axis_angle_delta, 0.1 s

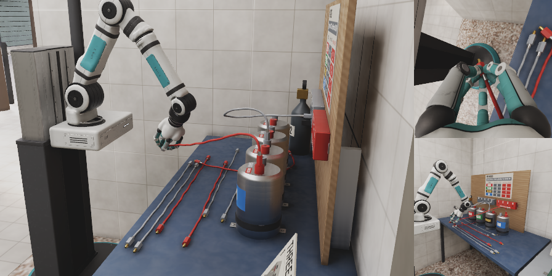R 355 74 132, -46 42 -78, 58 -52 -63, 12, tips 0 -12 146, 12 -4 146, 9 12 146, -9 12 146, -12 -4 146. Base. Camera 868 -1380 635, -21 93 -29, 97 23 0

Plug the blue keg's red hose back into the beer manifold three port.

position: 0.3 -0.2 0.3; rotation: -0.12 -0.27 -0.96 1.6; gripper: 0.0; thumb: 0.0 1.1 -0.7; index: -1.7 0.6 -1.2; middle: -1.0 -1.5 -1.1; ring: 1.1 -1.5 -1.1; little: 1.7 0.6 -1.2
base: 0.0 0.0 0.0
